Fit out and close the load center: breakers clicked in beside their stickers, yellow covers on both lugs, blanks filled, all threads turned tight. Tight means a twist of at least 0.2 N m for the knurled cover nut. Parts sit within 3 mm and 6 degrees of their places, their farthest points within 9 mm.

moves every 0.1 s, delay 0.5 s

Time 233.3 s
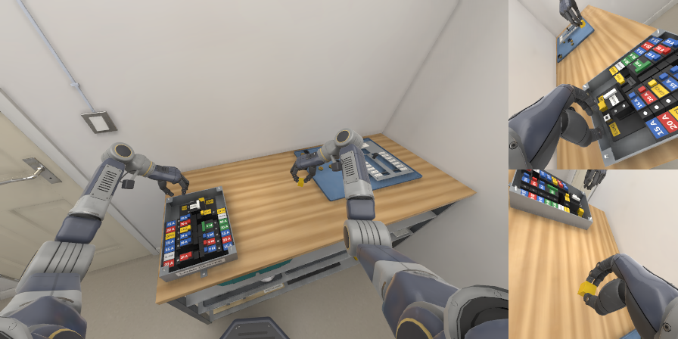C544 R552632370500600500404500530017t515530624i524562625m506563624r490543556l478542551e574610295 L424636355500600500405500468029t515475625i524431626m506431625r490459566l479461559e399601275 E497543

L501499498 B498524574
B498522570
B498520563
B499518555
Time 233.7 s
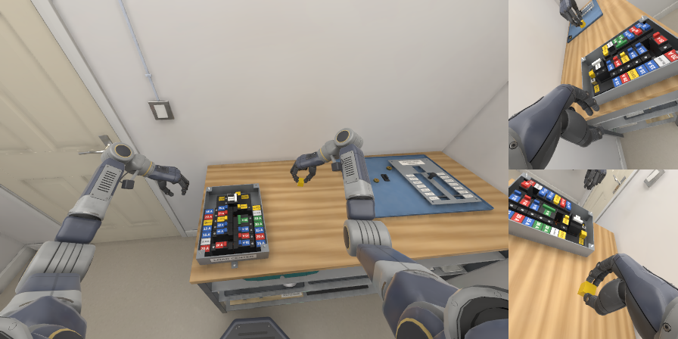C544 R552632370500600500404500530017t515530624i524562625m506563624r490543556l478542551e575610295 L424636355500600500405500468029t515475625i524431626m506431625r490459566l479461559e400601275 E497543

B499515545
B499511534
B499506522
B500503510
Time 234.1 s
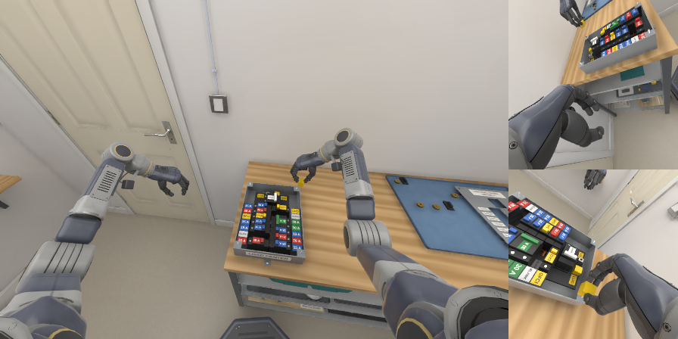C544 R552632370500600500404500530017t515530624i524562625m506563624r490543556l478542551e575610295 L424636355501600500405501468029t515475625i524431626m506431625r490459566l479461559e400601275 E497543

hold
hold
hold
hold
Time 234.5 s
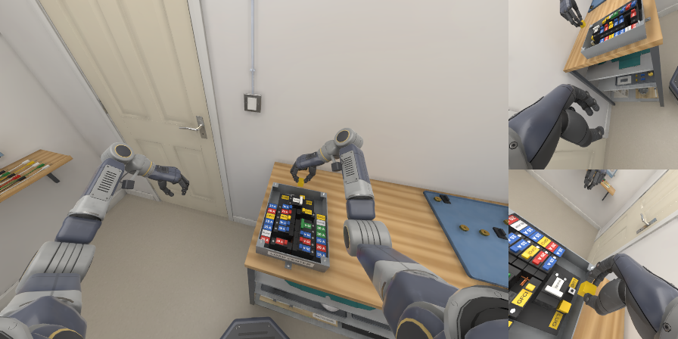C544 R552632370500600500404500530017t515530624i524562625m506563624r490543556l478542551e576610295 L425636355501600500405501468029t515475625i524431626m506431625r490459566l479461559e401601275 E497543

hold
hold
hold
hold
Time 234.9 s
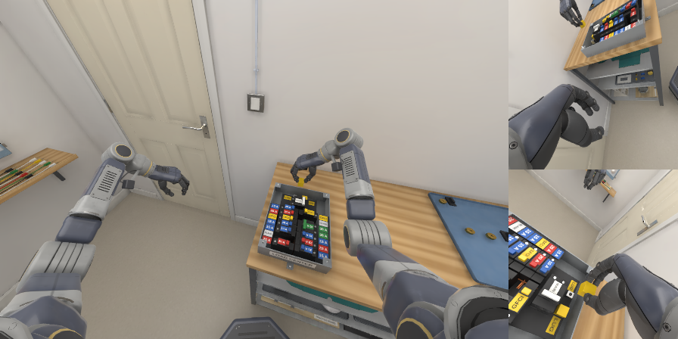C544 R552632370500600500405500530017t515530624i524562625m506563624r490543556l478542551e574610295 L424636355500600500405500468029t515475625i524431626m506431625r490459566l479461559e399601275 E497543

R499509500500502500500t506534484i497480491m499487494
R497520500500505500500t507538481i496478490m499485493
R496528500500505500500t507541479i495475489m499482492
R497531500501504500500
R499532499
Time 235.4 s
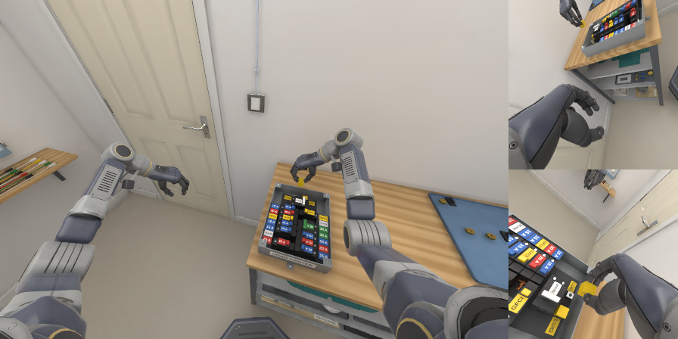C544 R552632370500600500405500530017t515530624i524562625m506563624r490543556l478542551e575610295 L424636355500600500405500468029t515475625i524431626m506431625r490459566l479461559e400601275 E497543

R501529499500501500500
R501522499
R500514499
R500510499
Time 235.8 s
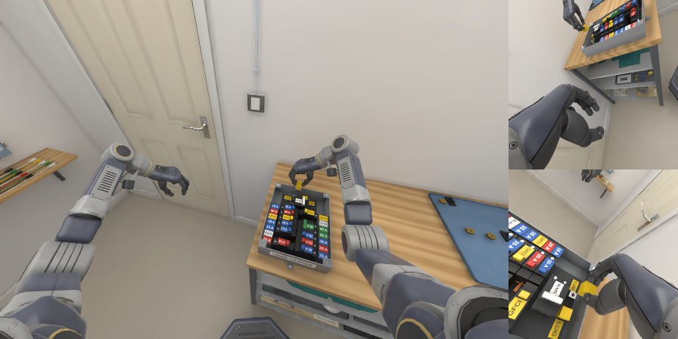C544 R551641370500600500406500535016t516531624i524562625m507563624r490543556l478542551e573614292 L424636355500600500405500468029t515475625i524431626m506431625r490459566l479461559e400601275 E497543

R500507498
R500504498t509542478
hold
hold
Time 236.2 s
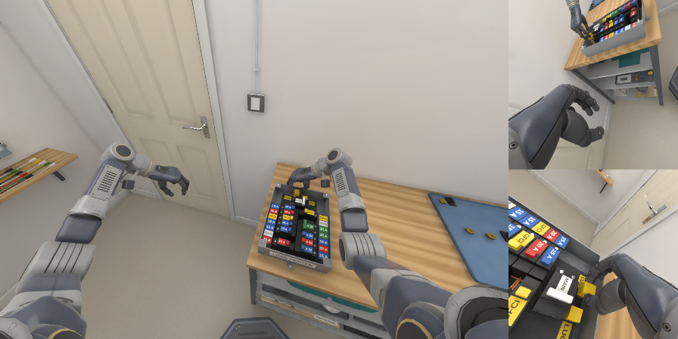C544 R550653370500600500407500537016t514530624i527560625m508563625r490543556l478542551e572617290 L424636355500600500405500468029t515475625i524431626m506431625r490459566l479461559e400601275 E497543

hold
hold
hold
R501502498
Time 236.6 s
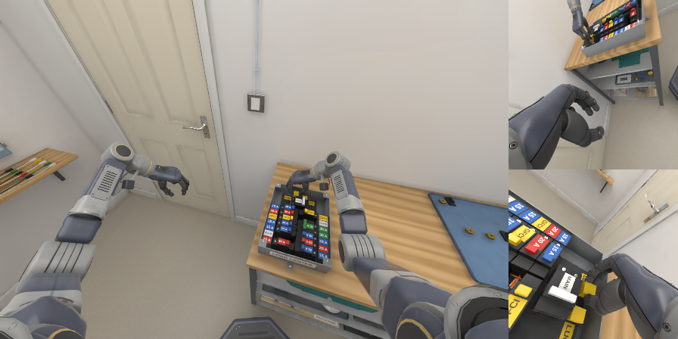C544 R550655371500600500407500537016t514530624i527560625m508563625r490543556l478542551e572617290 L424636355500600500405501468029t515475625i524431626m506431625r490459566l479461559e400601276 E497543

hold
R500502498t510543478
R499501498
hold
R500500499i493476488
R501499500
R501500499
R501501499m498486494
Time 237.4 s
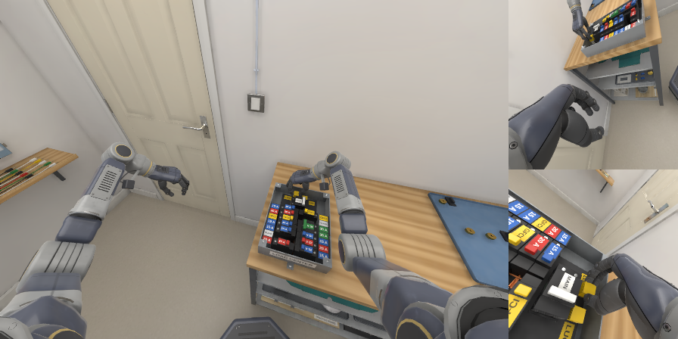C544 R550654371500600500407500537016t515530624i527560625m508563625r490543556l478542551e572617289 L424636355500600500405500468029t515475625i524431626m506431625r490459566l479461559e400601275 E497543

R500502499
R500503499t500543478m499490495
hold
Rt497542478m500491496
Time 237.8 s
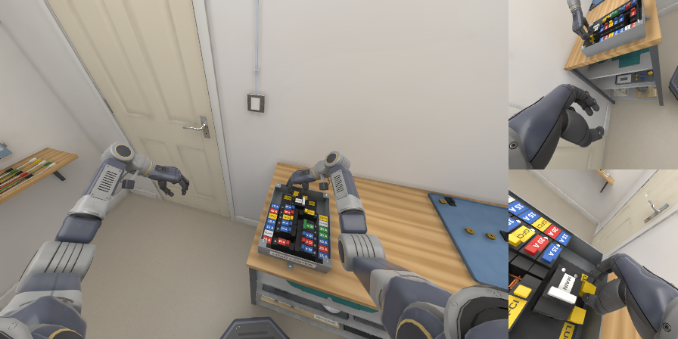C544 R550654371500600500407500537016t520530624i521561625m507560624r490543556l478542551e572617290 L424636355500600500405500468029t515475625i524431626m506431625r490459566l479461559e400601275 E497543

R500502500
R501501500t496542478
R500501499
R500500498t496541479
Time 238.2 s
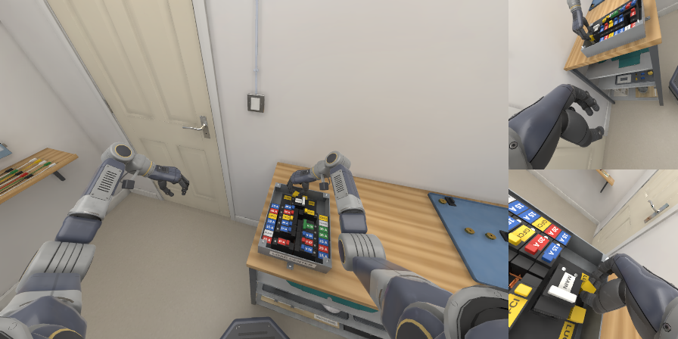C544 R551655371500600500407500537014t524530624i520562625m506558623r490543556l478542551e572617290 L424636355500600500405501468029t515475625i524431626m506431625r490459566l479461559e400601276 E497543

hold
R501500498t498541479m499487494
R501499497
R501501497m499483492
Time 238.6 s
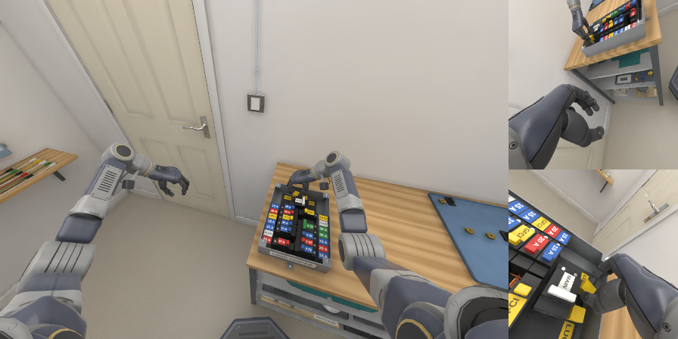C544 R551655371500600500407500537015t522530624i520562625m506559624r490543556l478542551e572617290 L424636355500600500405501468029t515475625i524431626m506431625r490459566l479461559e400601276 E497543

R500502498
R500502498t508539480m500481491
R501503499
hold
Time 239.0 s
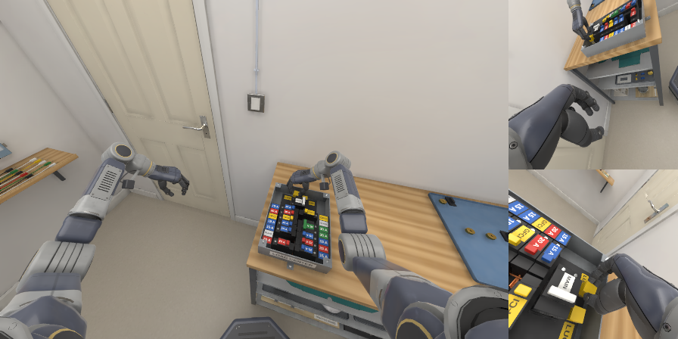C544 R551654370500600500407500537016t513531624i520562625m506563625r490543556l478542551e572617289 L424636355500600500405500468029t515475625i524431626m506431625r490459566l479461559e400601275 E497543

R499501499
hold
R499501498
R498499499
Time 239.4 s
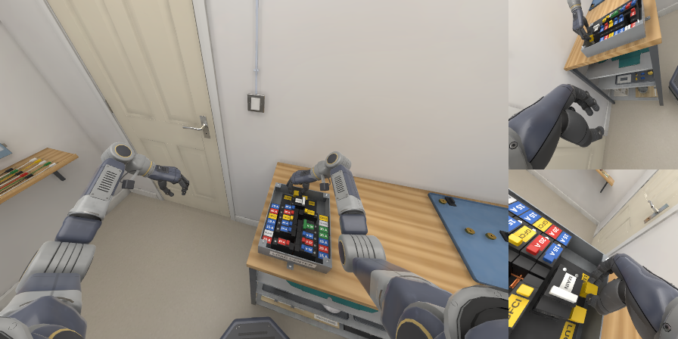C544 R551655370500600500407500537016t511531624i520562625m505564626r490543556l478542551e572617289 L424636355500600500405501468029t515475625i524431626m506431625r490459566l479461559e400601275 E497543

R498500500
hold
R500498500
Rt509541480i499475489
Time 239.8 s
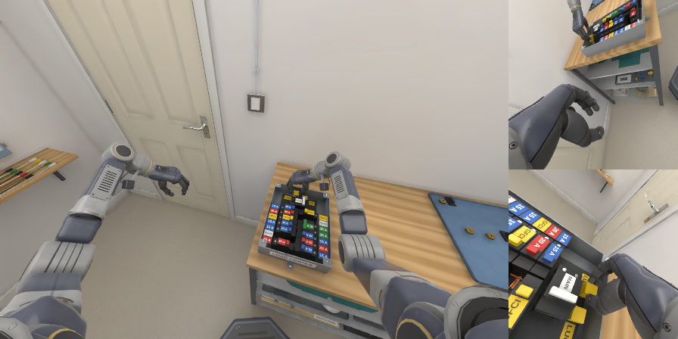C544 R550654370500600500407500537016t511531624i520561625m505563625r490543556l478542551e572617289 L424636355500600500405500468029t515475625i524431626m506431625r490459566l479461559e400601275 E497543

R500500499
R500503499
R500504499i495479490
R500504499
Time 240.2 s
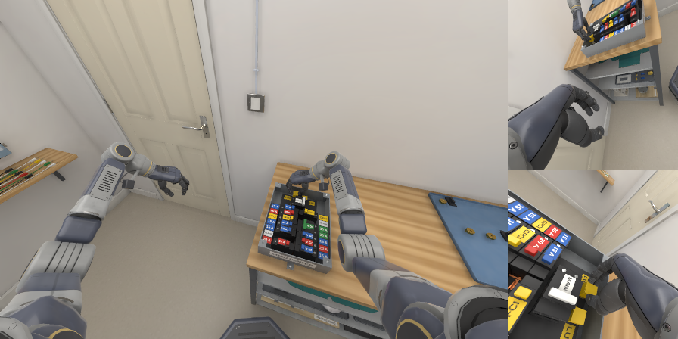C544 R550655370500600500407500537016t511531624i520561625m505563625r490543556l478542551e571617289 L424636355500600500405500468029t515475625i524431626m506431625r490459566l479461559e400601275 E497543

R500504498
R500506498500500500500t510542479i491481492
R500507498500501499500
R500505499500501499500
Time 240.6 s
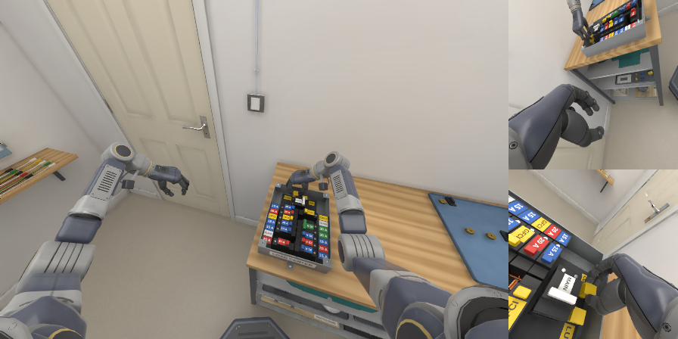C544 R550655371500600500407500537016t512530624i527559625m506563625r490543556l478542551e571617289 L424636355500600500405500468029t515475625i524431626m506431625r490459566l479461559e400601275 E497543

R500504499500502499500t511542478i491479490
R500505499
R500506499
R501506499
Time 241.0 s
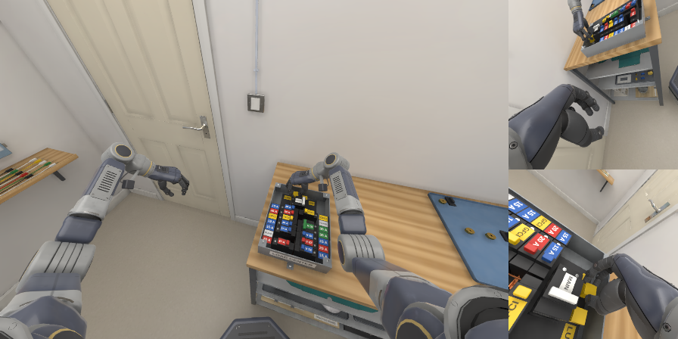C544 R550657371500600500407500538016t512530624i529559624m506563625r490543556l478542551e571618289 L424636355500600500405500468029t515475625i524431626m506431625r490459566l479461559e400601275 E497543

R501506498t511542478i490478489
R500509498499500500500
R500510499
R501511499t512543478i491477488
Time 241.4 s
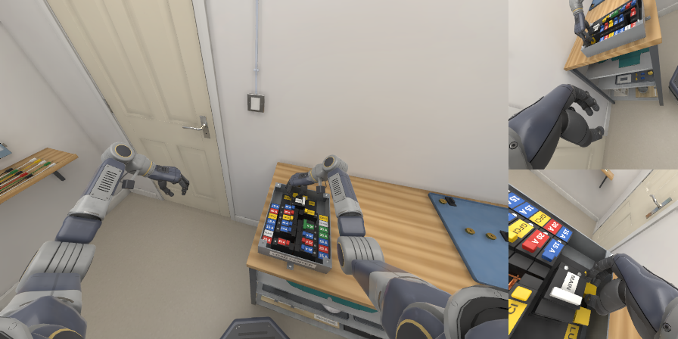C544 R550659371502600500408502540016t513530624i529559625m506563625r490543556l478542551e571618288 L424636355500600500405500468029t515475625i524431626m506431625r490459566l479461559e400601275 E497543

R501511498
R502512498t508543477i493482492m499481490
R502513498499500499500
R502513498499499499500
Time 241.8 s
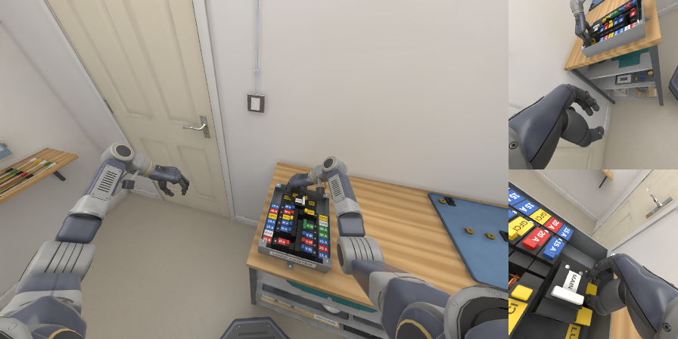C544 R550660371501600500408501540016t513530624i528559624m506562625r490543556l478542551e571618289 L424636355501600500405501468029t515475625i524431626m506431625r490459566l479461559e400601276 E497543

R502513498499499499500
R502513498498499499500
R501501501500500500500
hold
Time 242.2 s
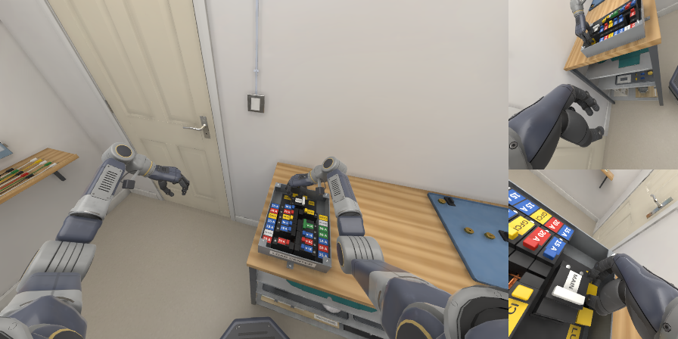C544 R550661372501600500408501539016t512530624i526559624m505562624r490543556l478542551e571618290 L424636356501600500405501468029t515475625i524431626m506431625r490459566l479461559e400601277 E497543

hold
hold
hold
R500500499500500500500
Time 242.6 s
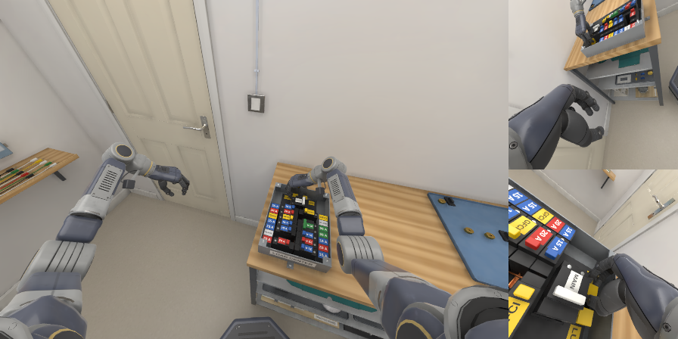C544 R550661371502600500407502538016t511529624i526559624m504562624r490543556l478542551e571618290 L424636356501600500405501468029t515475625i524431626m506431625r490459566l479461559e400601277 E497543

hold
R500500500
hold
R500499499
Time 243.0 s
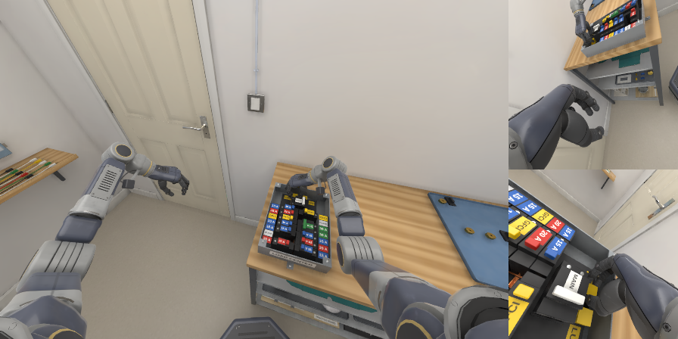C544 R550660371502600500407501538016t511529624i526559624m504562624r490543556l478542551e571618289 L424636355500600500405501468029t515475625i524431626m506431625r490459566l479461559e400601276 E497543

hold
hold
hold
hold
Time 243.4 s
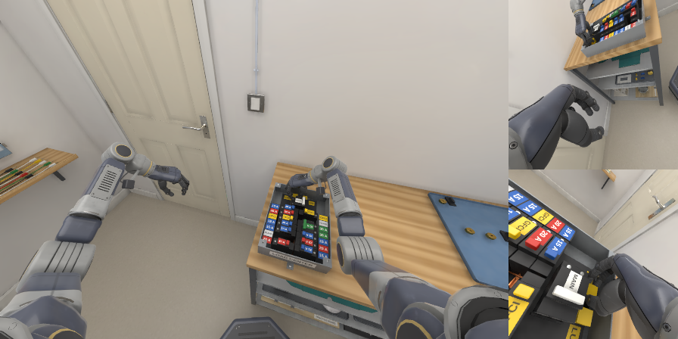C544 R550660370502600500407502538016t511529624i525559624m504562624r490543556l478542551e571618288 L424636355500600500405500468029t515475625i524431626m506431625r490459566l479461559e400601276 E497543

R500499499
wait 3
Rt505526491i497489496m501489495 L504500491500496500500
Rt500502500i500499500m500499500 L509500481500492500500
Rt500499500i500501500m500501500 L514499470500487500500
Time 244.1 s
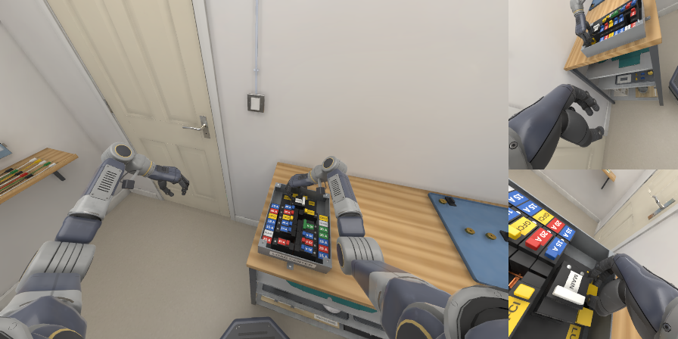C544 R550660370502600500407501538016t511530624i525559624m504562624r490543556l478542551e571619288 L424636355500600500405500468029t515475625i524431626m506431625r490459566l479461559e400601275 E497543

Rt500498500i500503500m499503500 L518499463500483500500
Rt500498499i500504500m499504500 L520499461500482500500
R501498499t501496499i500506500m500506500r500499502l500499501 L520499463500483500500e508525464
R501491500t503497500i499506500m502504500r500499504l500499503 L516498471500487500500
R501480501t504499501m502501501r500498508l501498506 L511498480500491500500
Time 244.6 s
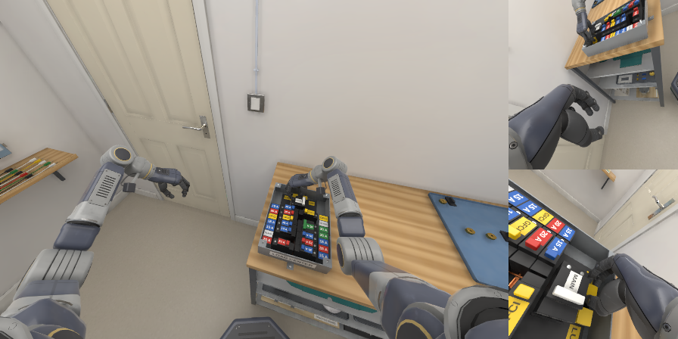C544 R550660370501600500407501538019t511528624i526560625m504563625r490543556l478542551e571619288 L427636350500600500408500460029t515475625i524431626m506431625r490459566l479461559e399608267 E497543

R502466501500501501500m502500501r500499506 L506499490
R504456500500502501500i499501501l500499502 L502500497499499500500
R514456499500506500500t501501500m501500500r500500502l500500502 L500500499
R527463498500511500500r500500502
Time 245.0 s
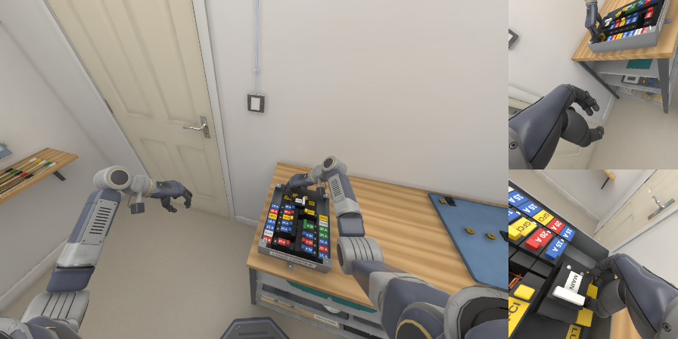C544 R550659370502600500407501538027t511524623i526565625m503568625r490542557l478541551e571618289 L435636334500600501422500438029t515475625i524431626m506431625r490459566l479461559e402619251 E497543

R540478497500516501500
R549493497500520501500r500500502l500500502
R552500497500522500500
R552500497500522500500
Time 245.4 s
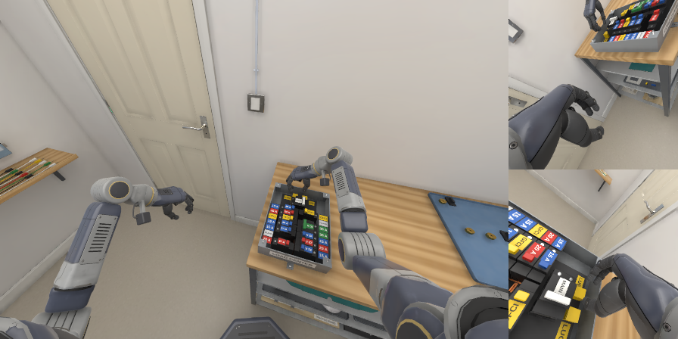C544 R551644371501600500408501540030t514524625i524569625m506569625r490541563l478539556e573615291 L437636331500600500426500433029t515475625i524431626m506431625r490459566l479461559e404621249 E497543

R552499498500522500500
R552499498500522500500
R552499497500521500500
R552500497500521499500
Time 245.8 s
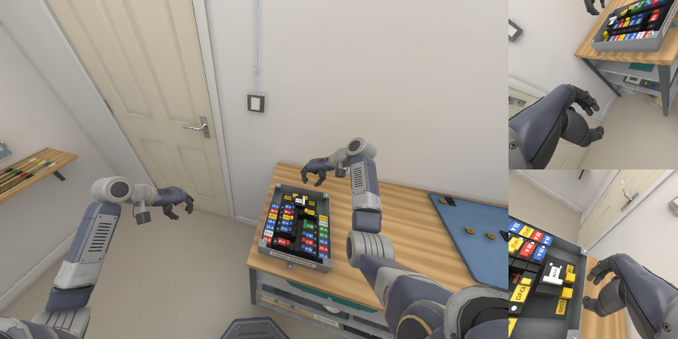C544 R569636370500600500422500562029t515525624i524569626m506569625r490540566l478539558e578616288 L437636331500600500425500433029t515475625i524431626m506431625r490459566l479461559e403621249 E497543

R551500498500522499500
R551499498500522499500
R551499497500522500500
R551499497501521500500
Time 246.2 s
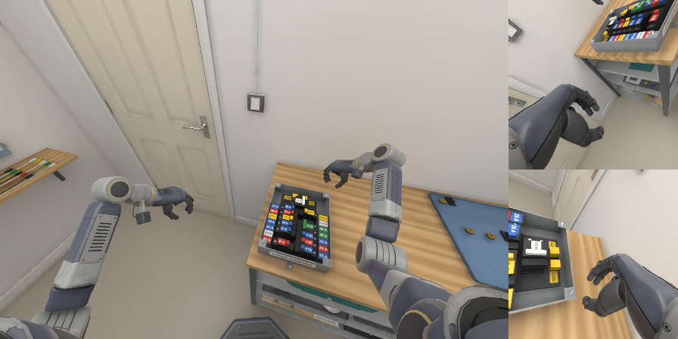C544 R592636370499600500447500585029t515525624i524569626m506569625r490540566l478539559e584616285 L437636331500600500425500433029t515475625i524431626m506431625r490459566l479461559e403621249 E497543

R550499498501521499500
R548499497500520499500
R537499498500516499500
R524499498500511499500
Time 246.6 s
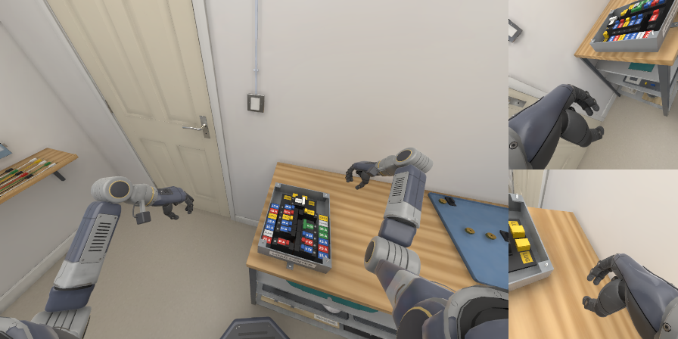C544 R615637369500600500477500597029t515525624i524569626m506569625r490540566l478539559e589614284 L437636331500600500425500433029t515475625i524431626m506431625r490459566l479461559e403621249 E497543

R512499498
R503498499
hold
R498499499500500500500
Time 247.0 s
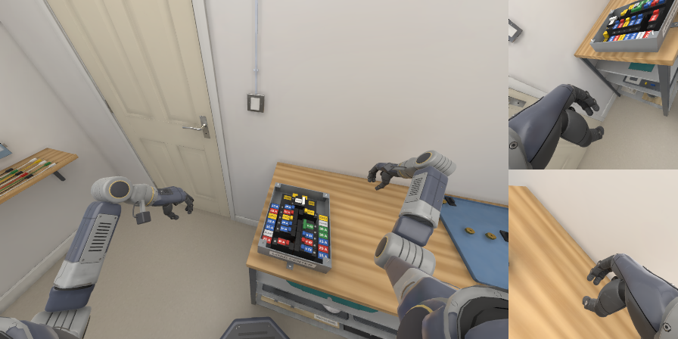C544 R636637369500600500507500600029t515525624i524569626m506569625r490540566l478539559e594609284 L437636331500600500425500433029t515475625i524431626m506431625r490459566l479461559e403621249 E497543

hold
hold
hold
R499499499 L499500499
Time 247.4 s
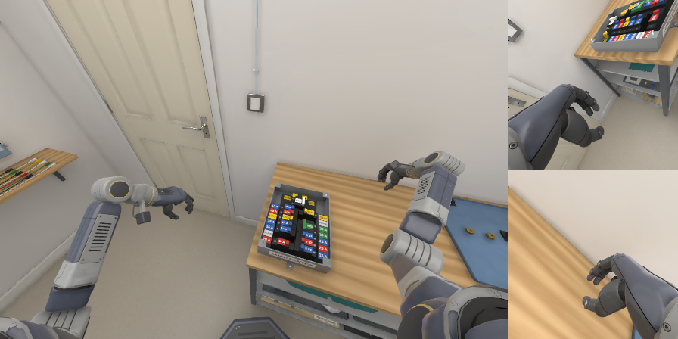C544 R641636369500600500514500599029t515525624i524569626m506569625r490540566l478539559e594608285 L437636331500600500425500433029t515475625i524431626m506431625r490459566l479461559e403621249 E497543

hold
L499500499
R499499499
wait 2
B500499500
B499494499
B497487498
B495480497
B493474496
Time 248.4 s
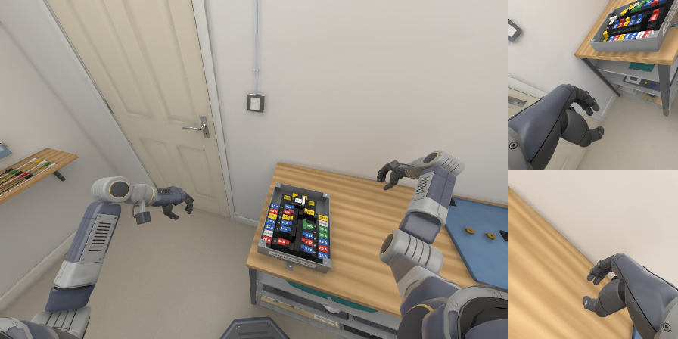C544 R640636369500600500514500599029t515525624i524569626m506569625r490540566l478539559e594608285 L436636331500600500425500433029t515475625i524431626m506431625r490459566l479461559e403621249 E497543

B492469495
B490463494
B489457494
B488452493
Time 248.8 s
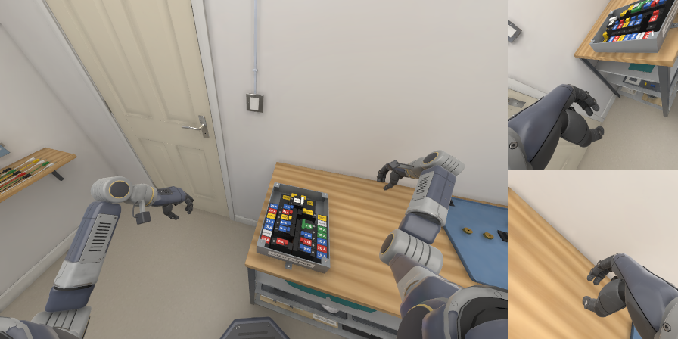C544 R641636368501600500514500599029t515525624i524569626m506569625r490540566l478539559e597608284 L437636331500600500425500433029t515475625i524431626m506431625r490459566l479461559e406621249 E497543

B487448492
B485445491
B485441491
B484438491
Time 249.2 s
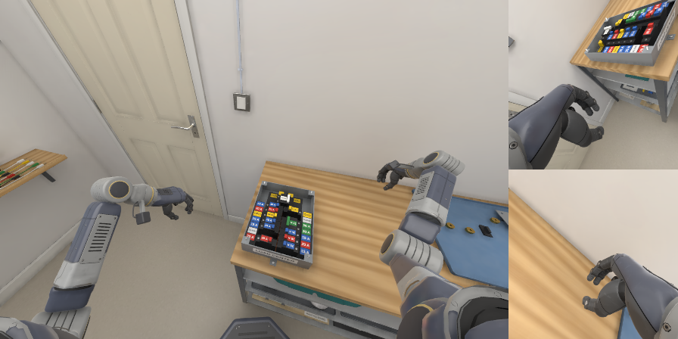C544 R641636368500600500514500599029t515525624i524569626m506569625r490540566l478539559e598608284 L437636331500600500425500433029t515475625i524431626m506431625r490459566l479461559e407621249 E497543

B483435490
B483434490
B483433490
B482433490
